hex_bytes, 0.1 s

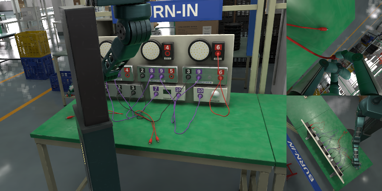R -460 542 1372, -70 71 -6, -70 -71 -6, 21, tips 0 30 106, 11 6 148, -12 7 149. Base. Camera 676, -3 39 92, 100 7 0

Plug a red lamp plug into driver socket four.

8098497AE800800800E25800800800800800800800800800800800800
